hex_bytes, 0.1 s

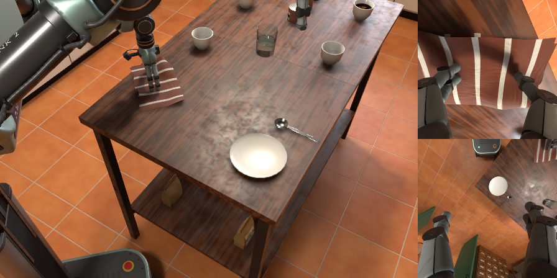R 133 360 637, 0 100 0, -21 0 98, 126, tips 0 -75 146, 12 74 147, -12 74 147. L -221 934 1101, 0 100 -1, -29 1 96, 96, tips 0 57 145, 12 -55 146, -12 -56 147. Camera 951, -1 76 65, 100 1 0

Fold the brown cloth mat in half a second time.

80080080080080080000080080080080080080080080080080D7F48008067FF79C410800800800800800800800800800
